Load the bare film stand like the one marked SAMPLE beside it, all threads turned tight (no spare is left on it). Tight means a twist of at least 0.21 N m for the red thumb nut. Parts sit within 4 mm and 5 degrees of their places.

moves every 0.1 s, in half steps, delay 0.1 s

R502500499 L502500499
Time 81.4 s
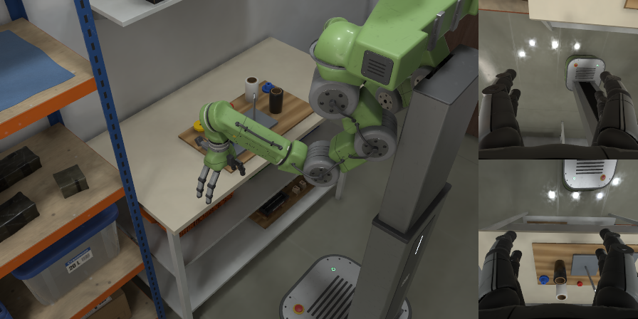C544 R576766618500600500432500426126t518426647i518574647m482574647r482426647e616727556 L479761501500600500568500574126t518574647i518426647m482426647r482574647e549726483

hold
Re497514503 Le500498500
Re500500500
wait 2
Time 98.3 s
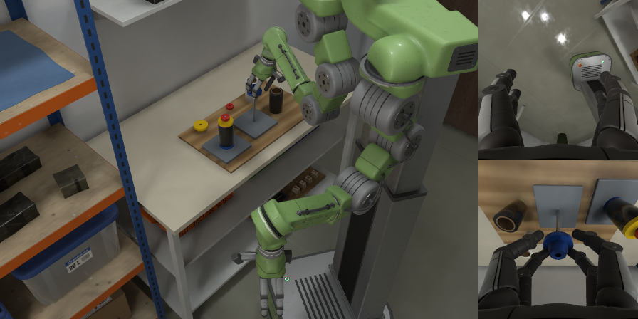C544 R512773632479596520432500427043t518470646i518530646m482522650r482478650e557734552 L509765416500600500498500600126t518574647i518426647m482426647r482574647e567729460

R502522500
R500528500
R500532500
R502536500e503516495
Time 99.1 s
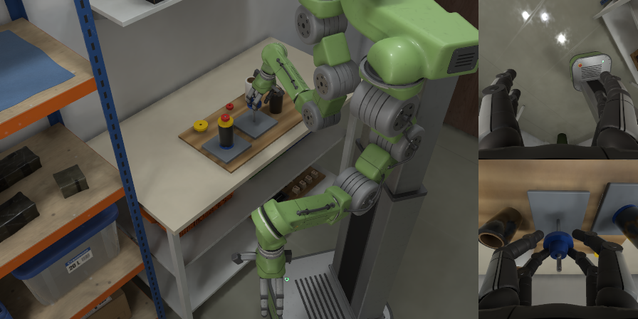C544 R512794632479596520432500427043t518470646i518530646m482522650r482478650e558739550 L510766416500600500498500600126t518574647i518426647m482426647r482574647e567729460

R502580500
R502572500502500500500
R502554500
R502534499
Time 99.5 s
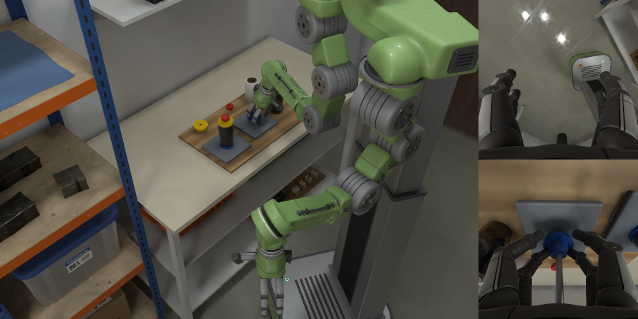C544 R512807632478596520432500427043t518470646i518530646m482523650r482478650e558741550 L509765416500600500498500600126t518574647i518426647m482426647r482574647e567729460

R502516499
hold
hold
hold
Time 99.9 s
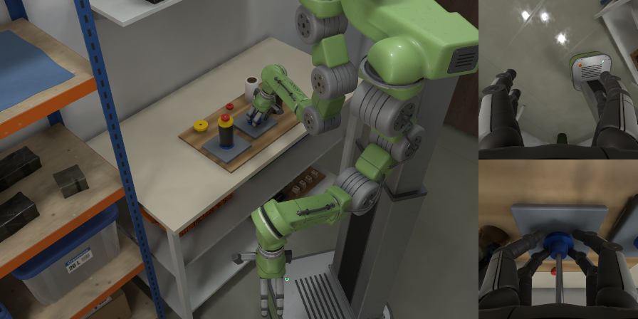C544 R512808632478595521432500427043t518470646i518530646m482523650r482478650e558741550 L510766416500600500498500600126t518574647i518426647m482426647r482574647e567729460

R502502500m500491498r500508498
Rm500497499r500503499
R502500500m500501500r500499500
R502498500t500498500i500502500m500501500r500499500
Rt500497500i500503500m500502500r500498500
R502496499t500496500i500504500m500502500r500497500
R512490493t500494500i500506500m500505499r500494499
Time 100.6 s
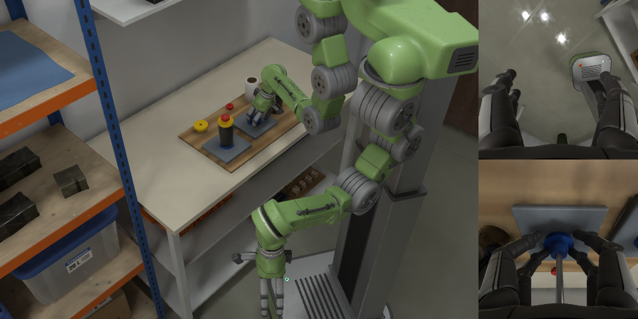C544 R512808632478595520432500427048t518468646i518532646m482525650r482476650e558741550 L509765416500600500498500600126t518574647i518426647m482426647r482574647e567729460

R526482488t500489500i500511500m500512497r500488497
R543468484t500488500i500512500m500517496r500483496
R557454488498500500500t500492500i500508500m500513497r500487497
R567444503t500498500i500502500m500507498
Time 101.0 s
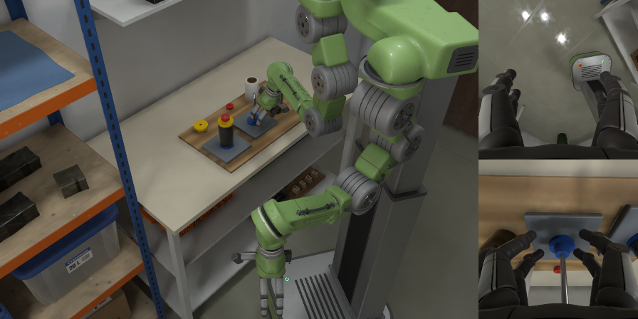C544 R522800629478596520432500427072t518456646i518544647m482540647r482460647e559739544 L510766416500600500498500600126t518574647i518426647m482426647r482574647e567729460

R573444521497500497500t500503500i500498500r500498499
R569448544t500504500i500497500m500499500
R560454565497500495500i500497500
R542466581t500502500
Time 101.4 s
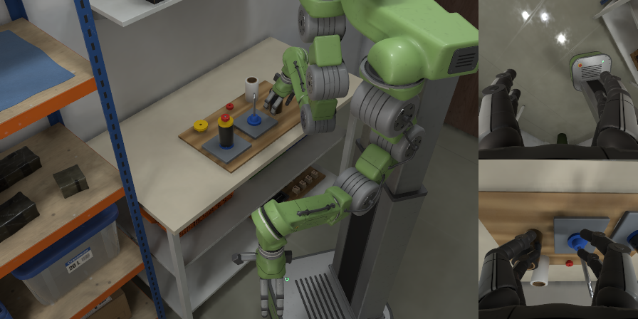C544 R534791637480596519432500427066t518459646i518541647m482540646r482460646e553738549 L510766416500600500498500600126t518574647i518426647m482426647r482574647e567729460

R523476588497500497500
R500490582
R482500570499500498500
R474506547
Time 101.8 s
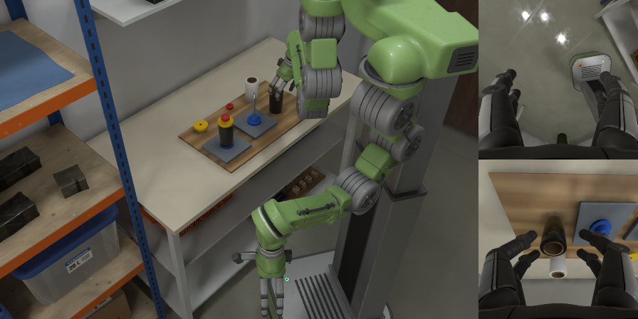C544 R535788654481597516432499427064t518460646i518540647m482540647r482460646e552739567 L510765416500600500498500600126t518574647i518426647m482426647r482574647e567729460

R477506527
R487504511
hold
hold
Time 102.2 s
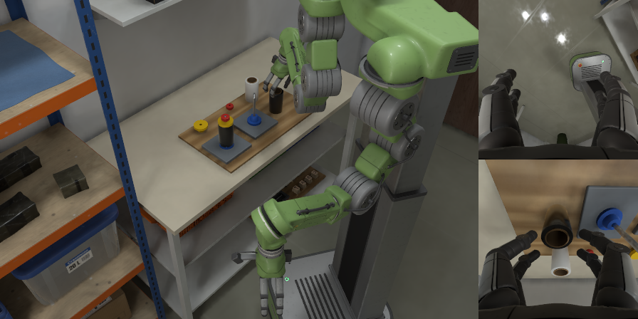C544 R532789657482597516432500427064t518460646i518540647m482540647r482460646e551739571 L509765416500600500498500600126t518574647i518426647m482426647r482574647e567729460

hold
R502514500
R503528503502500500500
R503538503
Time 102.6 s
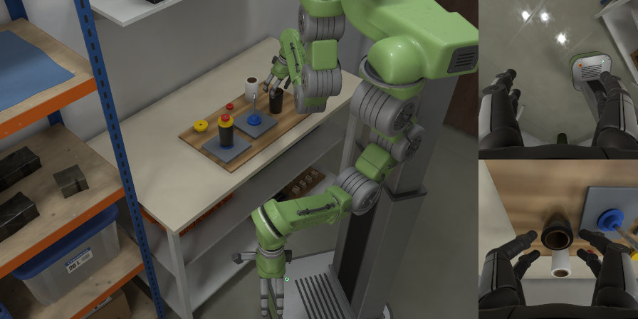C544 R532792658481597517432500427064t518460646i518540647m482540647r482460646e552739571 L510765416500600500498500600126t518574647i518426647m482426647r482574647e567729460

R502542500
R500536498
R502524500
R502512500
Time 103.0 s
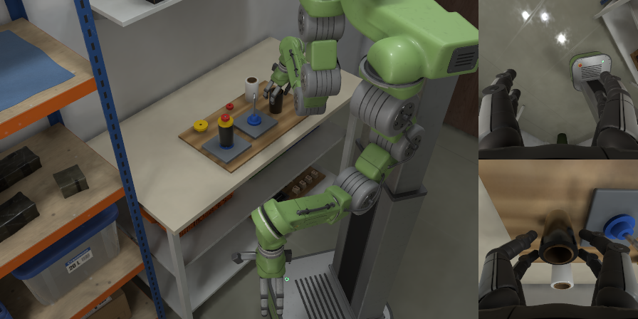C544 R532800658481597517432500427064t518460646i518540647m482540647r482460646e552741571 L509765416500600500498500600126t518574647i518426647m482426647r482574647e567729460

hold
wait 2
Rt500506500i500494500m500494500r500506500
Rt500511500i500489500m500489500r500511500
Rt500512500i500488500m500488500r500512500
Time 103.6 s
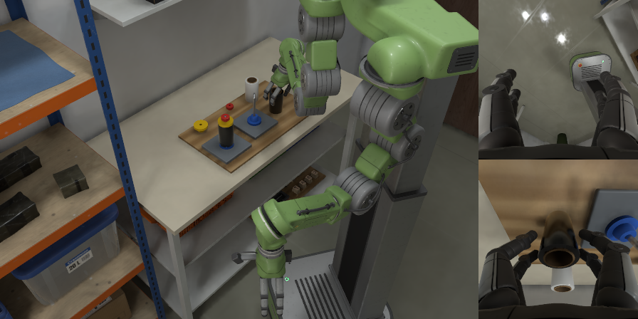C544 R532800658481597517432500427059t518463646i518538647m482538647r482462646e552741571 L510765416500600500498500600126t518574647i518426647m482426647r482574647e567729460

Rt500507500i500492500m500493500r500508500
Rt500504499i500493499m500494499r500506499
Rt500509497i500486496m500488496r500511497
Rt500514496i500479494m500481494r500518495
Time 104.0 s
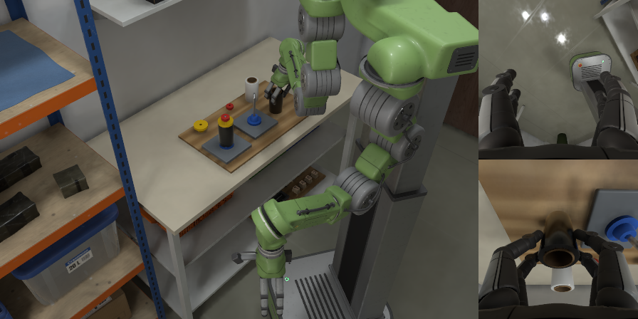C544 R532800658481597517432500427045t518470647i518531647m482529647r482471646e552741571 L510765416500600500498500600126t518574647i518426647m482426647r482574647e567729460

Ri500480494
Ri500481495m500484496r500516496
hold
hold
R499480498
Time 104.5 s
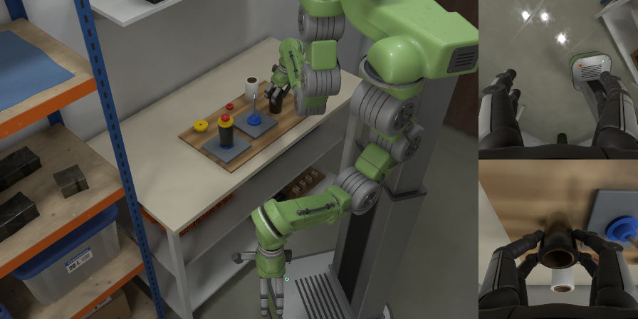C544 R532800658481597517432500427043t519471646i518530646m482527646r482472646e552741571 L510765416500600500498500600126t518574647i518426647m482426647r482574647e567729460

R497460495
R490434489
R486418482
R478406474
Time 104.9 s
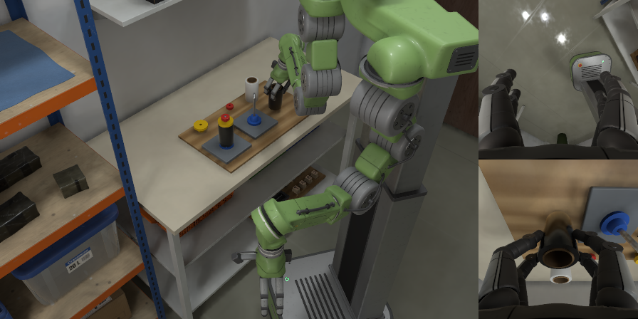C544 R530788656481597518432500427043t519471646i518530646m482527646r482472646e552738569 L510765416500600500498500600126t518574647i518426647m482426647r482574647e567729460

R471404468
R466404465
R463408460
R458414454
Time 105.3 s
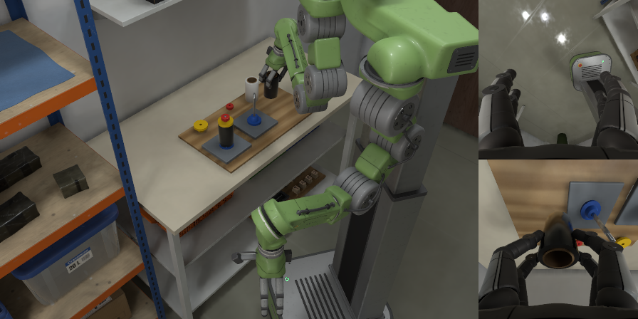C544 R524771650482597518432501427043t519471646i518530646m482527646r482472646e551733566 L509765416500600500498500600126t518574647i518426647m482426647r482574647e567729460

R453422451
R449442448
R451466450e504488484
R461492459e506502485
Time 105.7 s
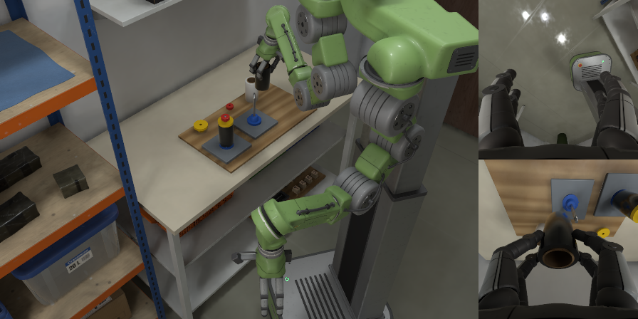C544 R513756638482597518432501427043t519471646i518530646m482527646r482472646e552728563 L509765416500600500498500600126t518574647i518426647m482426647r482574647e567729460

R474508473
R489510487
R499504498500500502500
hold
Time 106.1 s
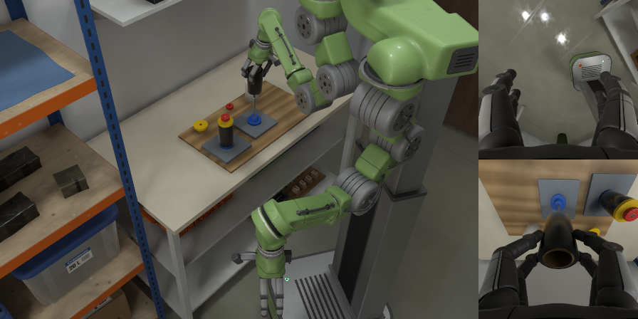C544 R509758635481597518432500427043t519471646i518530646m482527646r482472646e553729561 L509765416500600500498500600126t518574647i518426647m482426647r482574647e567729460

hold
R502510500
R501526502
R501546502
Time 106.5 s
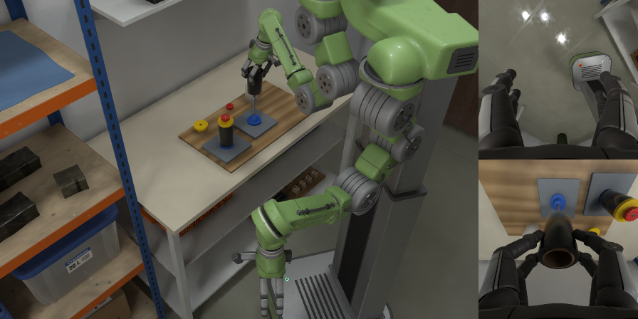C544 R509760635481597518432500427043t519471646i518530646m482527646r482472646e553730561 L510765416500600500498500600126t518574647i518426647m482426647r482574647e567729460

R502560500
R502572500
R502576500500500502500
R502576499
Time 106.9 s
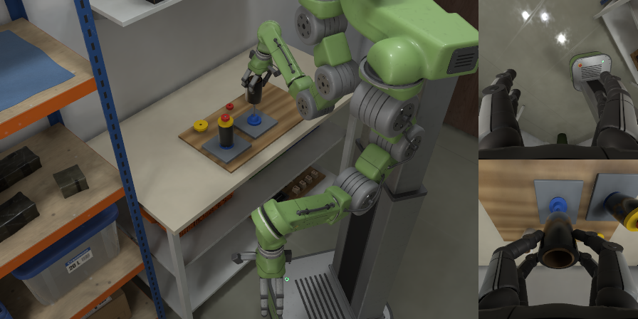C544 R509775635481597517432500427043t519471646i518530646m482527646r482472646e555735558 L509765416500600500498500600126t518574647i518426647m482426647r482574647e567729460

R502568499
R502554499
R502538500
R502530500
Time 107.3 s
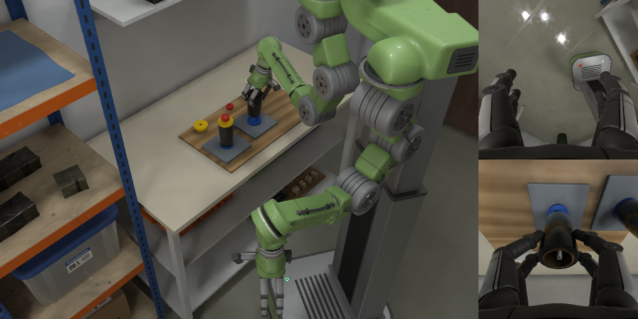C544 R509788635481597517432499427043t519471646i518530646m482527646r482472646e555738556 L509765416500600500498500600126t518574647i518426647m482426647r482574647e567729460

R502528499
R502524499
R502520500
R502512500
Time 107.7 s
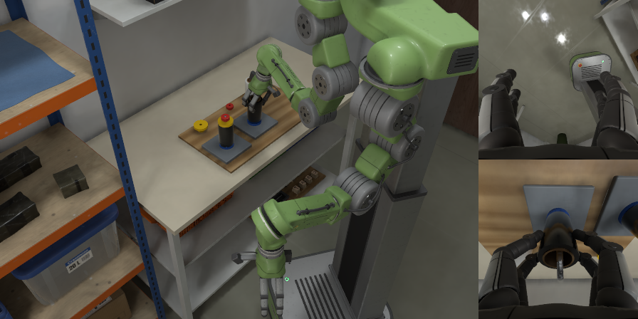C544 R509793635481597517432499427043t519471646i518530646m482527646r482472646e556739556 L509765416500600500498500600126t518574647i518426647m482426647r482574647e567729460

hold
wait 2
Rt500510497i500486496m500488497r500512497
R502502499t500503499i500495499m500496499r500504499
R502500499t500499500i500501500m500501500r500499500
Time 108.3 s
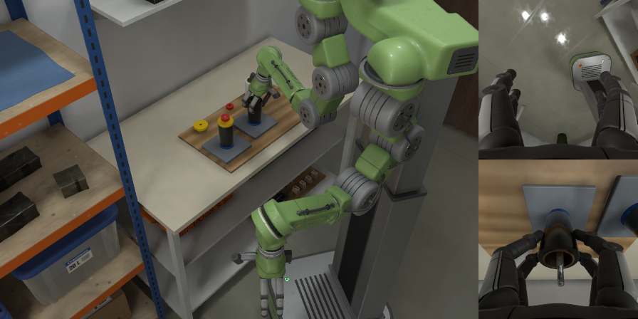C544 R509793635481597518432500427044t519470646i518531646m482528646r482472646e556739556 L509766416500600500498500600126t518574647i518426647m482426647r482574647e567729460

R502496499t500499500i500501500m500501500r500499500
R500482500t500498500i500502500m500502500r500498500
R500462500500500500500t500498500i500502500m500502500r500498500
R496434501499500498500t500494500i500505500m500507500r500493500
R488418497495500495500t500492500i500508500m500510500r500491500
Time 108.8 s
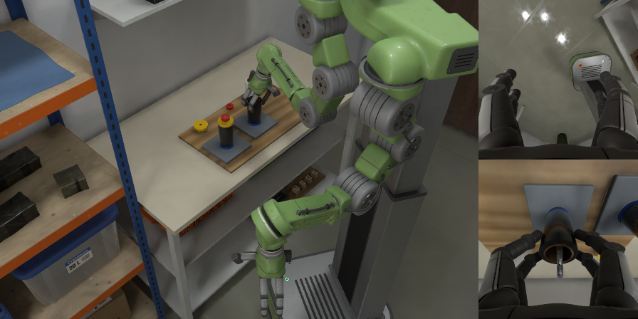C544 R509788635481597517432500427049t519468646i518533646m482531646r482470646e555738557 L509765416500600500498500600126t518574647i518426647m482426647r482574647e567729460

R468422496493498494500r500492501
R448436495493498494500r500495501
R423464493494500492500t500499501r500497501
R407492491492500492500
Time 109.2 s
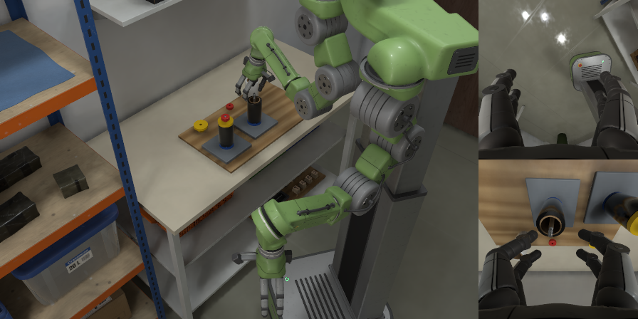C544 R501773634485598514432500426063t519461646i518540646m482540646r482461647e550733566 L510765416500600500498500600126t518574647i518426647m482426647r482574647e567729460

R400518489490500491500m500500501r500499500
R400532489490500491500
R402544488492500492500
R406550489491500494500
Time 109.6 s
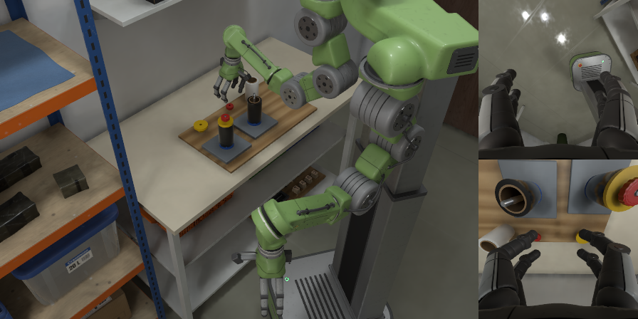C544 R480778632493599507432500427064t519460647i518540646m482540647r482460647e537731576 L509765416500600500498500600126t518574647i518426647m482426647r482574647e567729460

R412558490491500494500
R416564489493500494500
R430568491495500495500
R448566493497500497500
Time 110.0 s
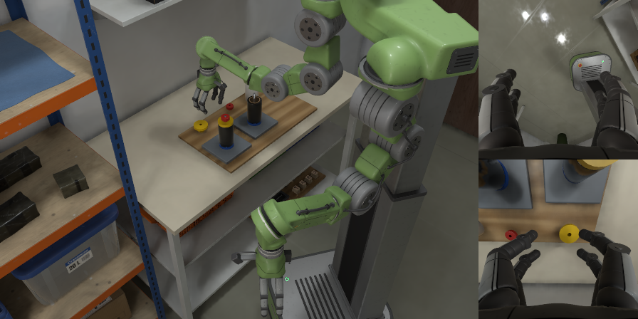C544 R461790629499600501432500427064t519460647i518540646m482540647r482460647e523729584 L509765416500600500498500600126t518574647i518426647m482426647r482574647e567729460

R470556497498500500500
R490542499
R500522500
hold
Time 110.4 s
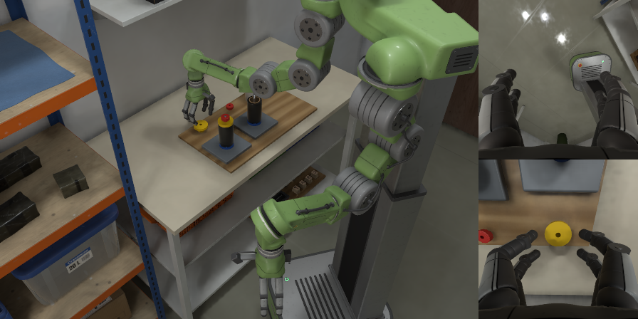C544 R455801628501600500432500427064t519460647i518540646m482540647r482460647e518730586 L509765416500600500498500600126t518574647i518426647m482426647r482574647e567729460

hold
hold
R500512500i500499501m500499500r500501500
R500528500t500504499i500494500m500494499r500506499
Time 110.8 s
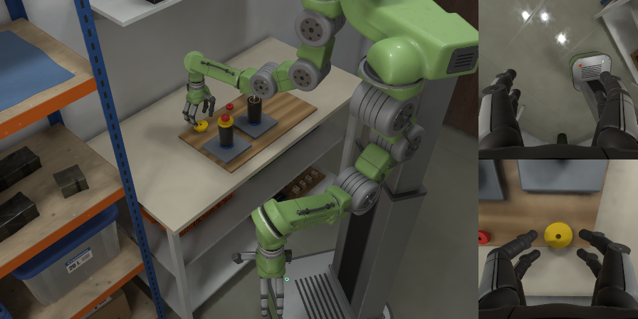C544 R455802628500600500432500427064t519460647i518540646m482540647r482460647e518730586 L509765416500600500498500600126t518574647i518426647m482426647r482574647e567729460

R502538500t500501500i500498501m500499500r500501500
R504540501i500499500
R502532500
R502524499m500501500r500499500
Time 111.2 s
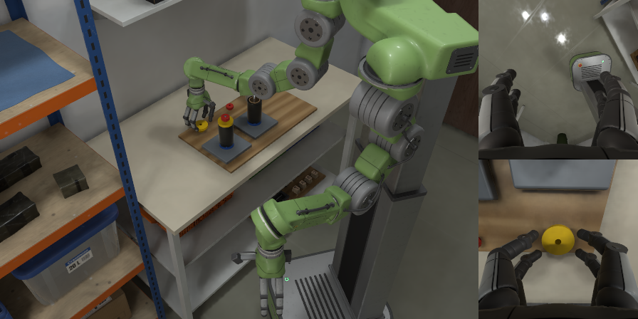C544 R455811629501600500432500427060t519462647i518538647m482538647r482462647e517731586 L509765416500600500498500600126t518574647i518426647m482426647r482574647e567729460

hold
R502502499
hold
hold
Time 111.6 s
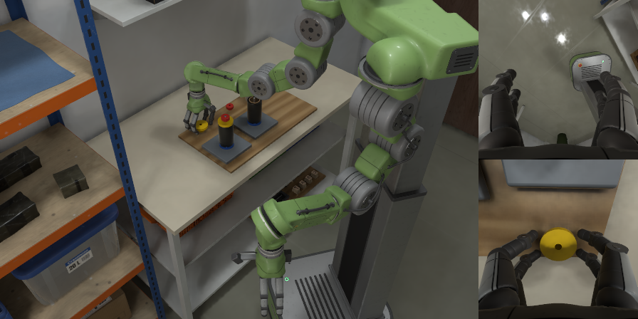C544 R455812629500600500432500427061t519461647i518538647m482539647r482461647e517732587 L509765416500600500498500600126t518574647i518426647m482426647r482574647e567729460

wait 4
Rt500506500i500494500m500494500r500506500
Rt500511500i500489500m500489500r500511500
Rt500512500i500488500m500488500r500512500
Rt500503499i500496499m500496499r500504499
Rt500506498i500491498m500491498r500509498
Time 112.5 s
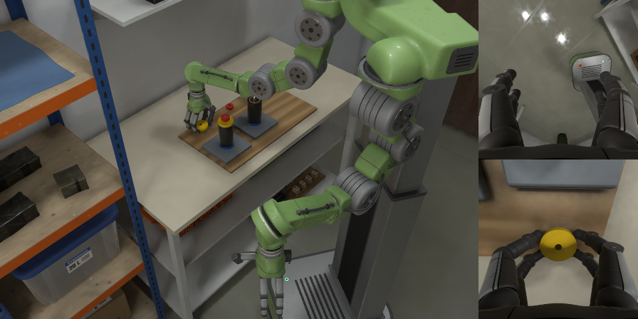C544 R455812629500600500432500427044t519471647i518530647m482530647r482470647e517732587 L509765416500600500498500600126t518574647i518426647m482426647r482574647e567729460

Rt500511496i500483495m500484495r500516495
Rt500514496i500480494m500481494r500520494
Rm500482495r500519495
R502496499
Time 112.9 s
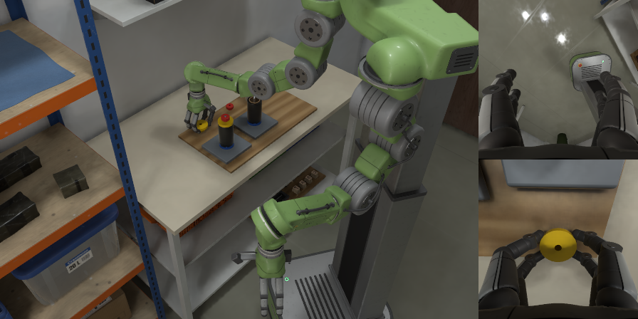C544 R455812629500600500432500427041t519472646i518529646m482528646r482471646e517732587 L509765416500600500498500600126t518574647i518426647m482426647r482574647e567729460

hold
hold
hold
R508482500
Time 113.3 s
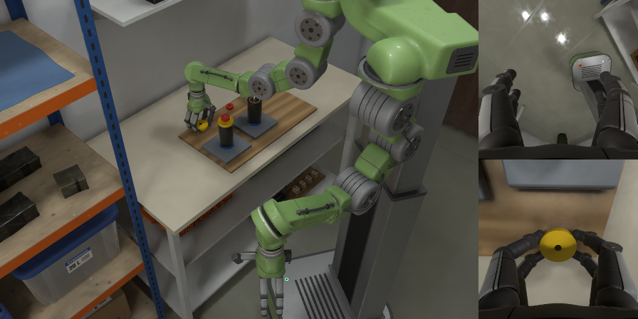C544 R455812629500600500432500427041t519472646i518529646m482528646r482471646e517732586 L509765416500600500498500600126t518574647i518426647m482426647r482574647e567729460

R518462502
R534442504
R550430504e541506484
R565424506e546506483
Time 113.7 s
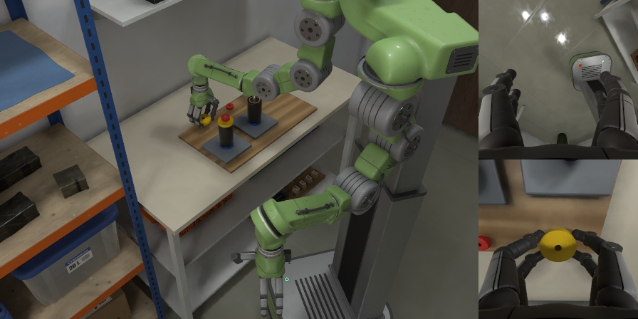C544 R463799630500600500432500427041t519472646i518529646m482528646r482471646e524732584 L509765416500600500498500600126t518574647i518426647m482426647r482574647e567729460

R572422508
R576424509498500500500
R578426509
R582430510
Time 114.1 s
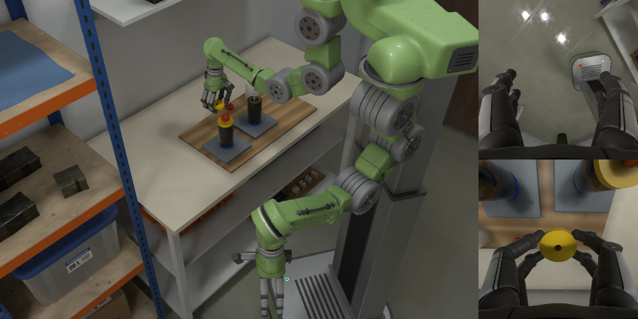C544 R479783632499600500432499427041t519472646i518529646m482528646r482471646e534731580 L509765416500600500497500600126t518574647i518426647m482426647r482574647e567729460

R584434509
R590440510
R592446511
R590460510
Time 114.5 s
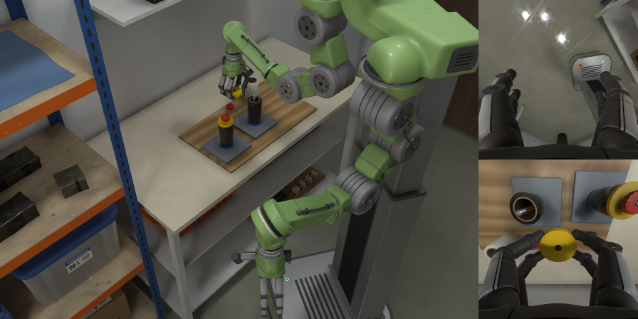C544 R495773633499600500432499427041t519472646i518529646m482528646r482471646e542728575 L509766416500600500498500600126t518574647i518426647m482426647r482574647e567729460

R584476511
R566492508
R544500505
R522502503
